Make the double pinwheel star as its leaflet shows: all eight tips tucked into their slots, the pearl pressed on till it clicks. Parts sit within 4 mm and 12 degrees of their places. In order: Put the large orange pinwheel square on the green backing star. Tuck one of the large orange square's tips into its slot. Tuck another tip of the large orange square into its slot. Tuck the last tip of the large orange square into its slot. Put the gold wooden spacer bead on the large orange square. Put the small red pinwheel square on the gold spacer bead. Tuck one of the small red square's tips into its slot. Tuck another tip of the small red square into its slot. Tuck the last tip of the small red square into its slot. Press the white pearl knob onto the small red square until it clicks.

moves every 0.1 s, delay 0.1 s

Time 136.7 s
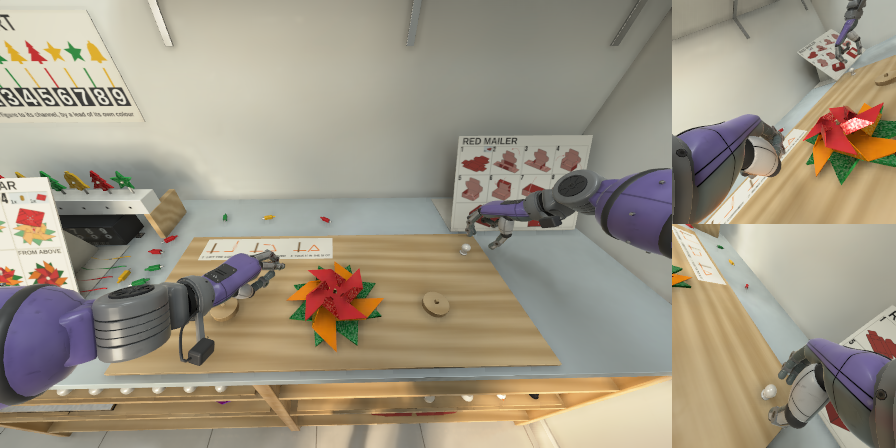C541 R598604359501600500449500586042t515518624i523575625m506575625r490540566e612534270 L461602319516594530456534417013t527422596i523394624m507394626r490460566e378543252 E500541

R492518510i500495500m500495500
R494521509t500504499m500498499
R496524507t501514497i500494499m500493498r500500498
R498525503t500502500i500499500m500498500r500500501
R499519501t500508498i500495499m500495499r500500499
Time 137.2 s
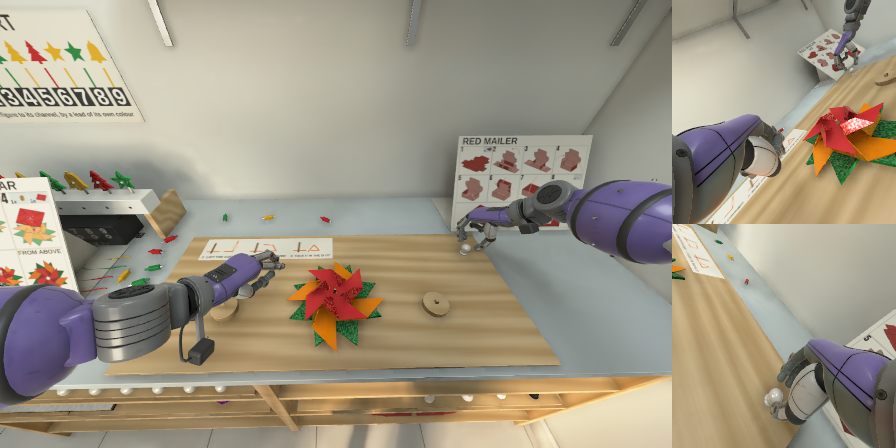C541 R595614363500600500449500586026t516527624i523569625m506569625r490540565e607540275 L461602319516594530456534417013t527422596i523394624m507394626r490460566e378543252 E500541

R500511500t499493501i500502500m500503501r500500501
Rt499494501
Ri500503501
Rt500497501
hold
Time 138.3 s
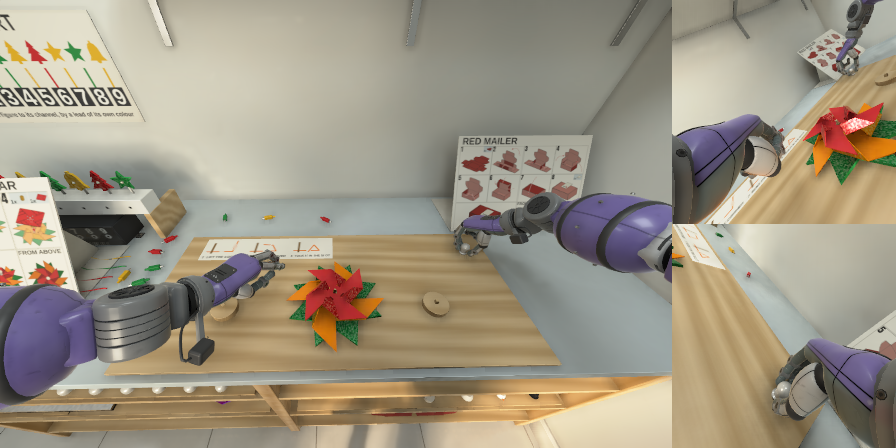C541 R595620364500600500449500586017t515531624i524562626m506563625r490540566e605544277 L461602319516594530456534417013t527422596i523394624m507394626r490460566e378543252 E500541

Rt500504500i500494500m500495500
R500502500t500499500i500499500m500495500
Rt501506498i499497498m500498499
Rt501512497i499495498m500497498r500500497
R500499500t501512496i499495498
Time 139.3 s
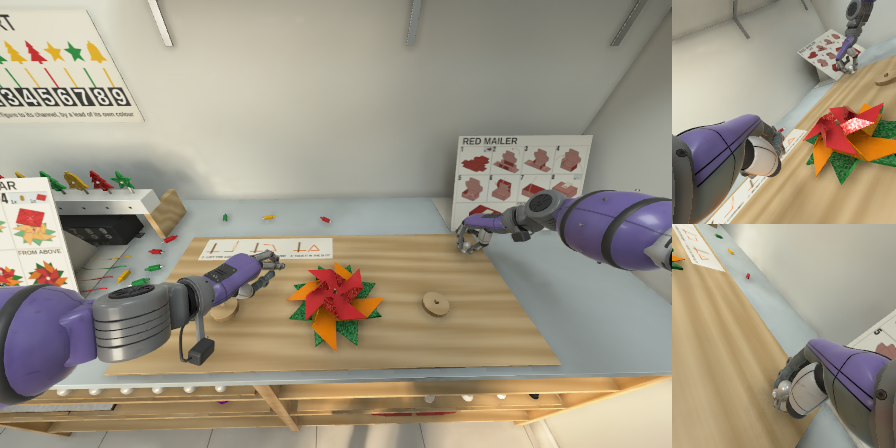C541 R595617364500600500449500586009t515534624i524558626m506559625r490540561e605543276 L461602319516594530456534417013t527422596i523394624m507394626r490460566e378543252 E500541

R487462494500495500500
R469470488500488500500t502511497m500494498r500501497
R453484481499481500500i498493498m500494497r500501498
R445495477499478500500t502513496m499493497r500501498e501494499
R443498477500477500500i498492497r500501499e498495503
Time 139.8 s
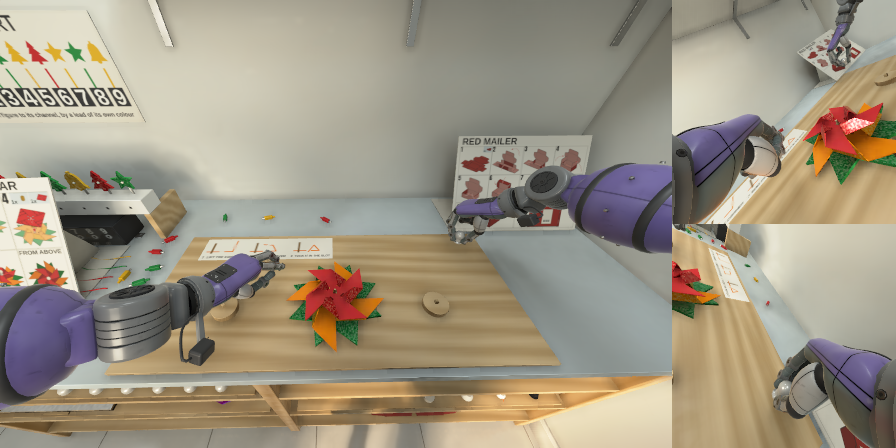C541 R580603358500600500432500574009t515534624i524557626m507559625r490542557e609534273 L461602319516594530456534417013t527422596i523394624m507394626r490460566e378543252 E500541

R441500477500476501500r500501499e494498508
R443501476499477501500m500494497e492501510
R443500477499477501500e489500512
R443500477500477500500
R441500476500477500500
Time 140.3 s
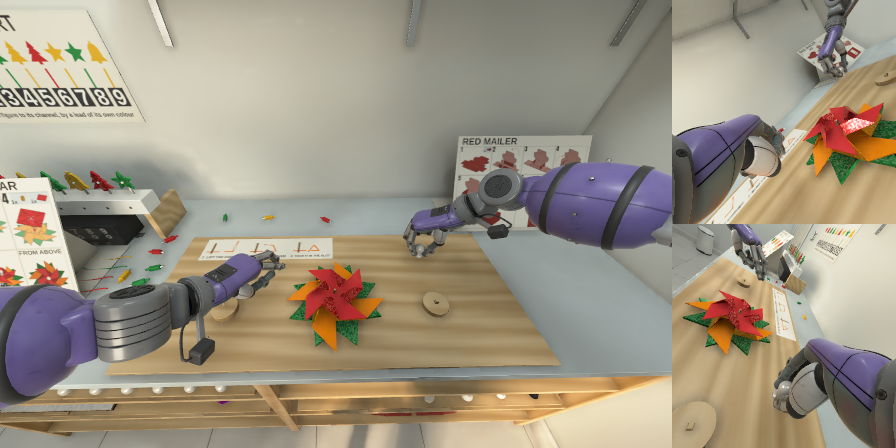C541 R549603346500600500408500539009t515534624i524557625m506559625r490543556e606533276 L461602320516594530456534417013t527422596i523394624m507394626r490460566e378544252 E500541

R442501476499477500500
R442500476499477501500e476503522
R442501476500477501500e472501523
R444502477500480500500e470501522
R445503478500482500500e466503522
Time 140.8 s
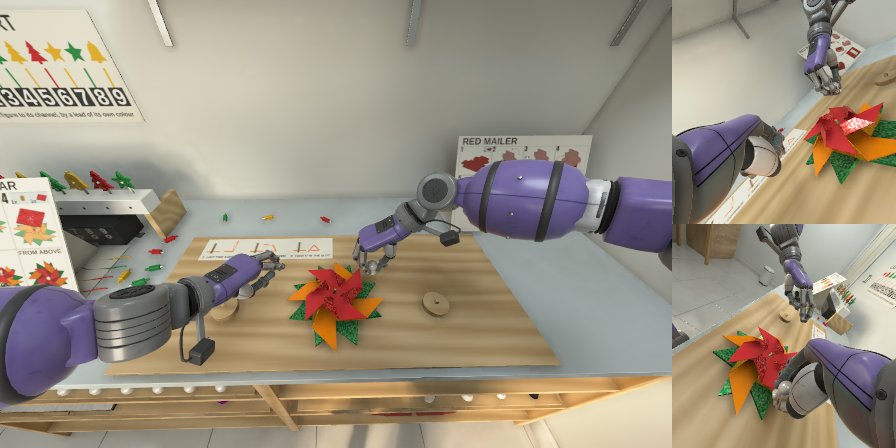C541 R518603333500600500400500498009t515534624i524557625m506559625r490543556e595534287 L461602319516594530456534417013t527422596i523394624m507394626r490460566e378543252 E500541

R454506481500489500500e473504516
R468507487500496501500e481503510
R482506491
R491502496
hold
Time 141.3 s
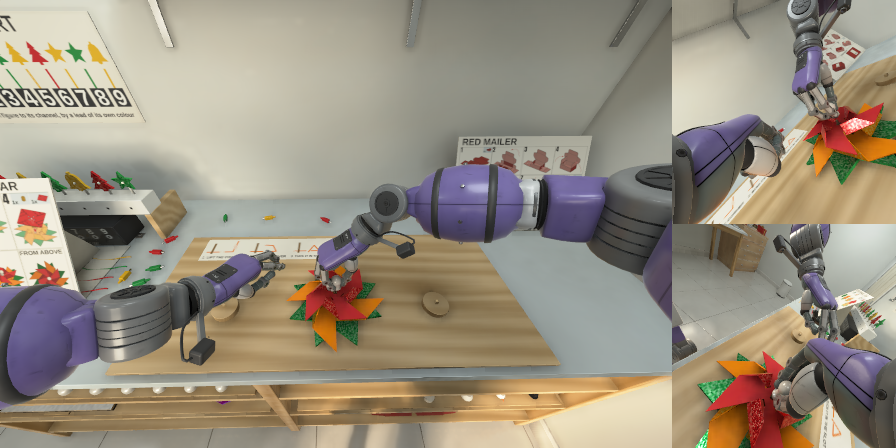C541 R500606326500600500401500484009t515534624i524557625m506559625r490543556e582535295 L461602320516594530456534417013t527422596i523394624m507394626r490460566e378543252 E500541

hold
R500500501
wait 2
R500503500
R501505500
R501506500
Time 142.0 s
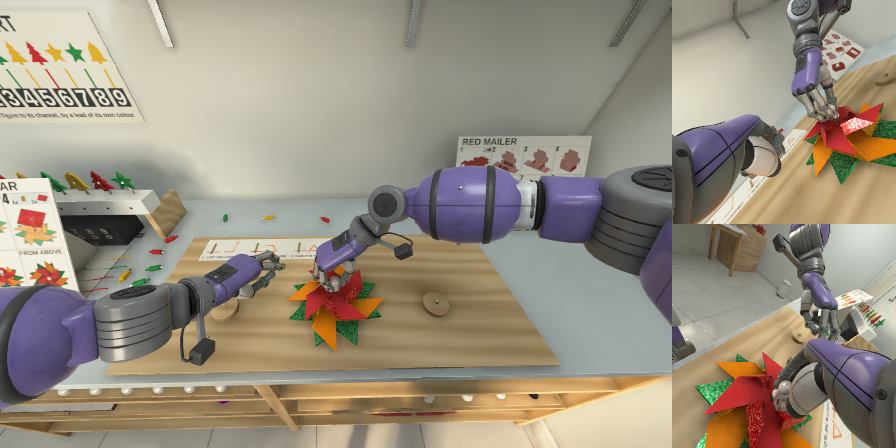C541 R499607326500600500401500484009t515534624i524557625m506559625r490543556e582536295 L461602319516594530456534417013t527422596i523394624m507394626r490460566e378543252 E500541

R500505501
R500505500
R500505500
R500505499
R500505499
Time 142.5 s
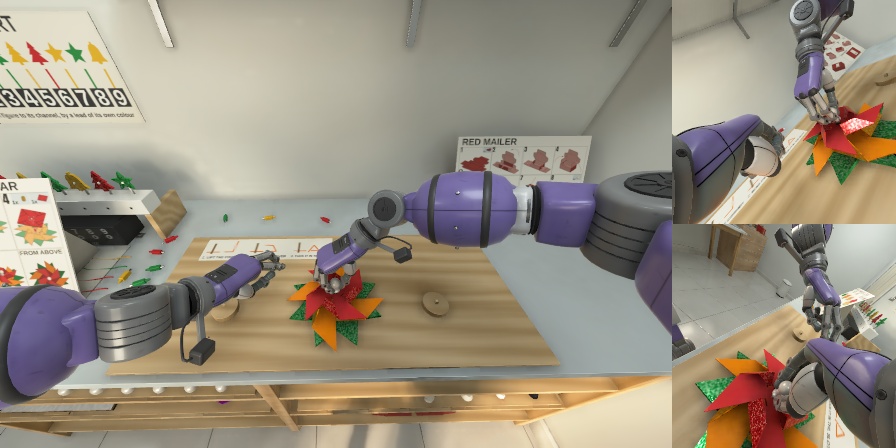C541 R499609326500600500401500484008t514534624i524557625m506559625r490543556e582537295 L461602320516594530456534417013t527422596i523394624m507394626r490460566e378544252 E500541

hold
Rt504514496i499494498
hold
hold
R501505500
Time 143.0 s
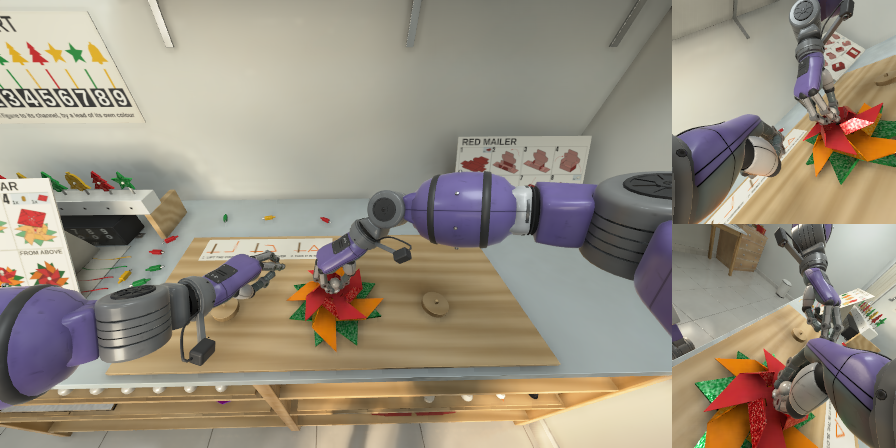C541 R499609326499600500401500484008t515534624i524556625m506558625r490543556e581537295 L461602320516594530456534417013t527422596i523394624m507394626r490460566e378544252 E500541

R501504501
R500504500
R499504499
hold
R499502499
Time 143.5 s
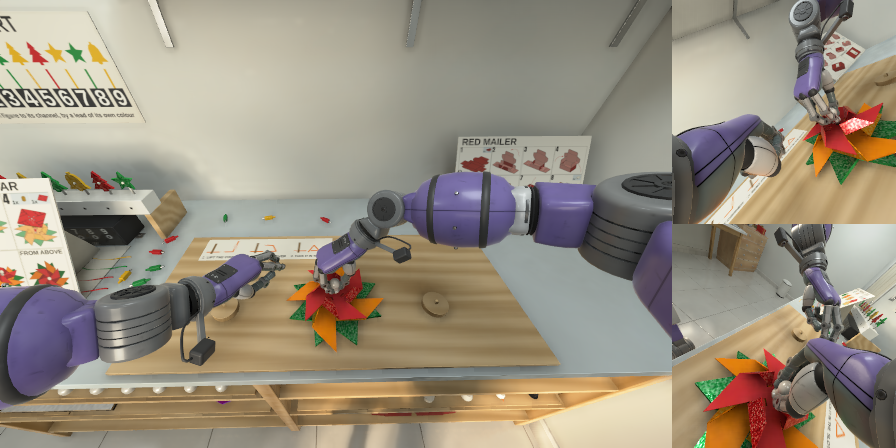C541 R499610326500600500401500484008t516535624i524558626m506558625r490543556e581538295 L461602319516594530456534417013t527422596i523394624m507394626r490460566e378544252 E500541

R500500498
R501499498t501513496i498492497
R502499499
R502500501
R502500502
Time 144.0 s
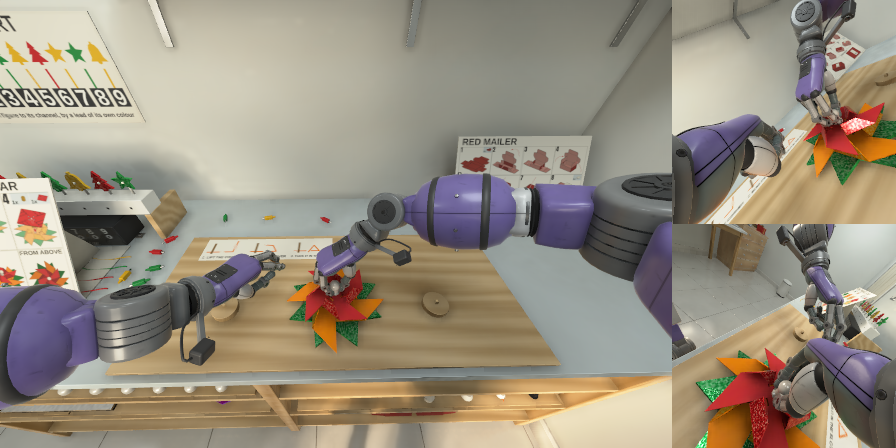C541 R500610325500600500401500484008t515535624i524558626m506559625r490543556e582538295 L461602319516594530456534417013t527422596i523394624m507394626r490460566e378543252 E500541

R501500502
R499501501
hold
R499501499
hold
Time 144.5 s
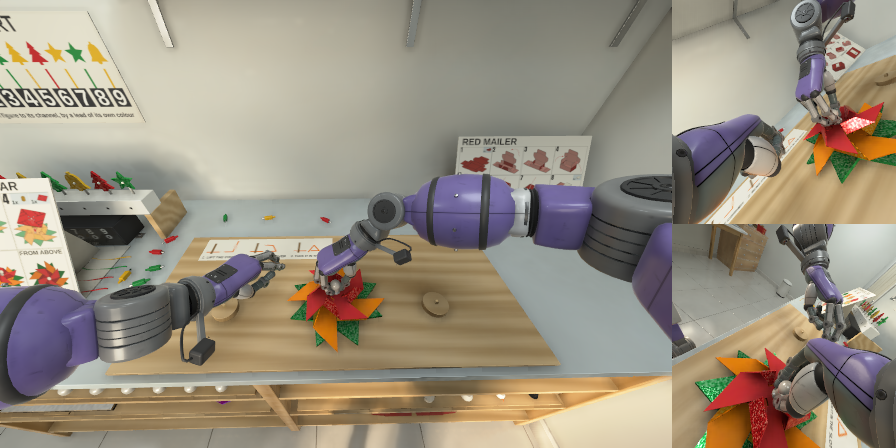C541 R500610326500600500401500484008t515535624i524557625m506559625r490543556e581538295 L461602319516594530456534417013t527422596i523394624m507394626r490460566e378543252 E500541

R500500500
hold
hold
R500503500
R500506500
R500508500
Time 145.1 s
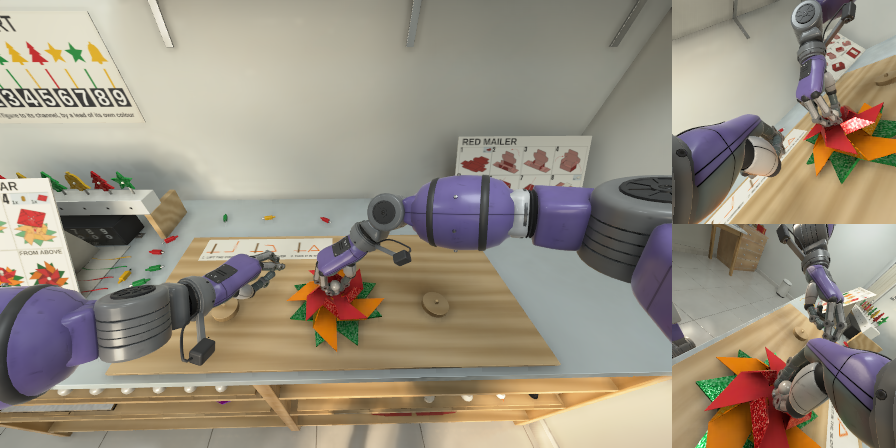C541 R500611326500600500401500484008t515534624i524557625m506558625r490543556e581538295 L461602320516594530456534417013t527422596i523394624m507394626r490460566e378543252 E500541

R500510500
R500511500
R501512499
R501512499
R501513500
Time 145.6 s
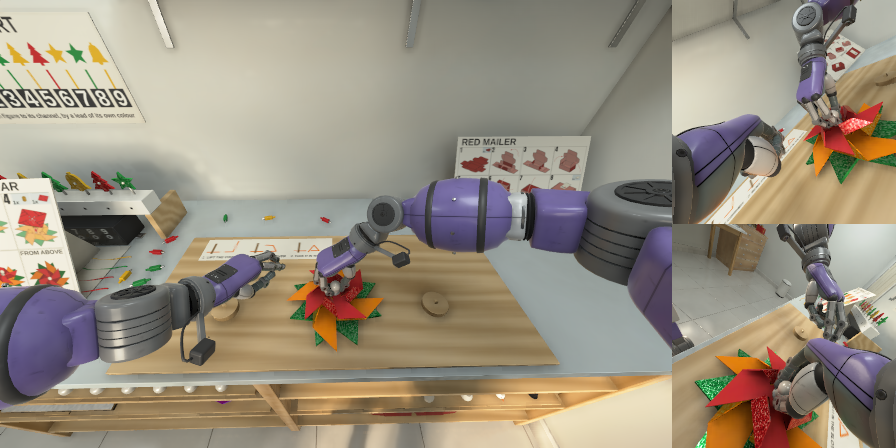C541 R499612326499600501401499485009t515534624i524557625m506558624r490543556e581539296 L461602320516594530456534417013t527422596i523394624m507394626r490460566e378544252 E500541

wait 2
R500508500t500507498i499497499m500498499
R500504500t500500501i500499500m500500499e497497502
R500503500t500499500i500501500m500501500
R500502500t500498500i500502500m500502500
Ri500503500m500503501
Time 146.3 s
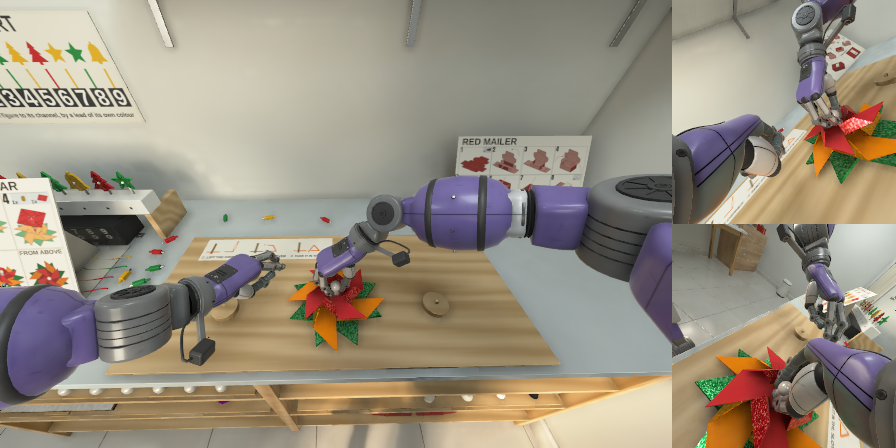C541 R499611326500600500401500484010t515532625i524557625m506558624r490543556e581538295 L461602319516594530456534417013t527422596i523394624m507394626r490460566e378543252 E500541

R500500500t500497500i500503500m500504501
R500499500t500494500i500508500m500508501r500498504 L497499500
R500496500t500494500m500510501r500499505 L495497500500499500500
R500491500t500495500m500509501r500499505 L493495500
R501484500t500499500m500504501r500499506 L491494500
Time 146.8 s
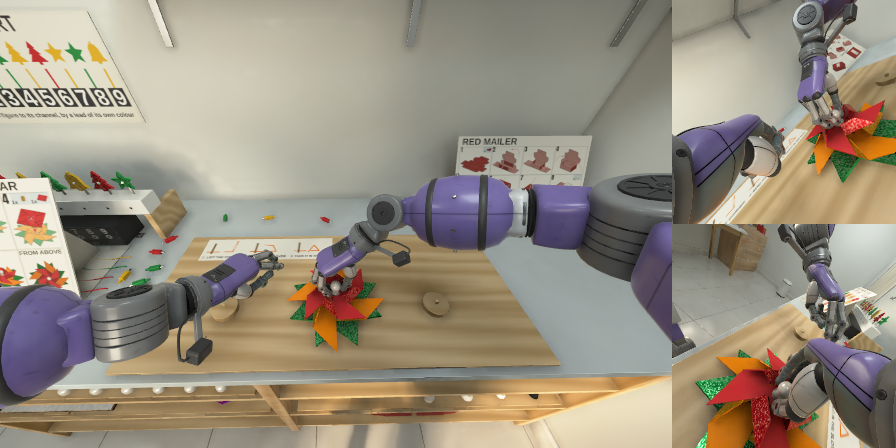C541 R499611326500600500401500484023t515527624i524565625m506565625r490542559e581538295 L460602319516594530457534416013t527422596i523394624m507394626r490460566e378543251 E500541

R503473499t500501500m500499500r500499505 L490493500
R506464497t500502500m500497500r500499504 L491493500
R517466494e518479491 L491493500
R528475490e527483484 L491494499
R536484488r500500501e530490480 L491494499
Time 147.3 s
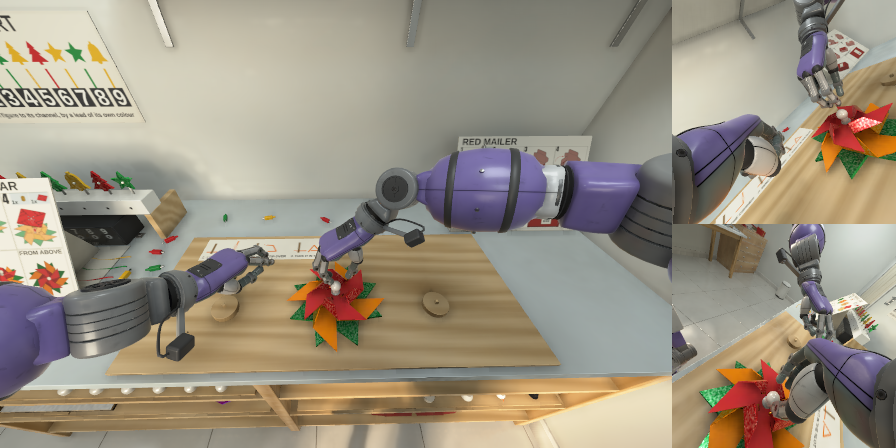C541 R503596324500600500401500484025t515527624i524567625m506567625r490540565e587530293 L455598319516594530457534416013t527422596i523394624m507394626r490460566e376540246 E500541

R539488487 L491493500
R539491486 L491494500
R538491487 L491494500
R531493490 L492495500
R523495492 L494497500
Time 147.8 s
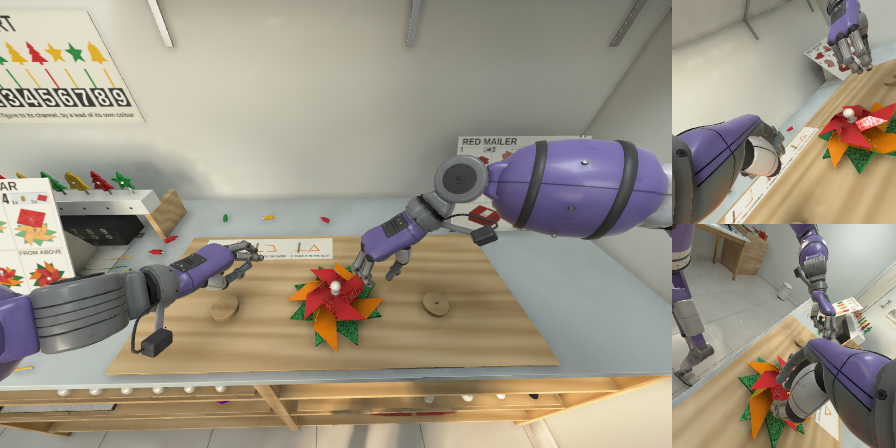C541 R523589317500600501401500485024t515527624i524567625m506566625r490540566e603527280 L451595319516594530457534416013t527422596i523394624m507394626r490460566e374537241 E500541

R514497495 L496498500
R507499498
hold
R501500500
hold
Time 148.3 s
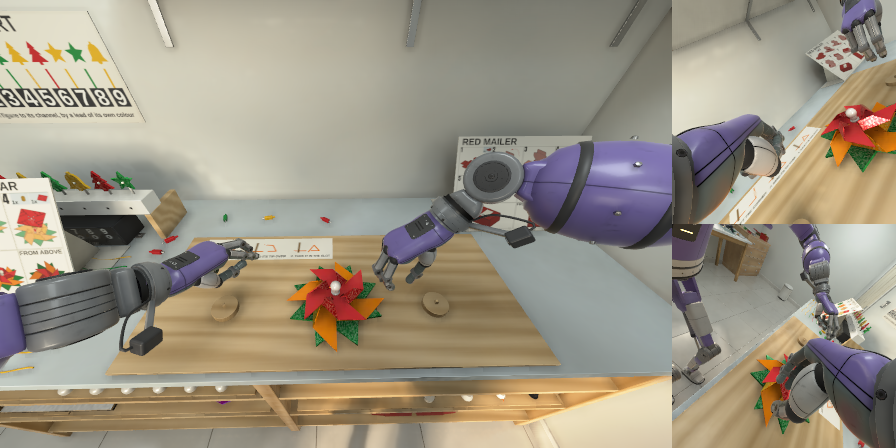C541 R530588315500600500401500484024t515527624i524567625m506566625r490540566e608527274 L449594319516594530457534416013t527422596i523394624m507394626r490460566e374536239 E500541

hold
hold
hold
hold
hold
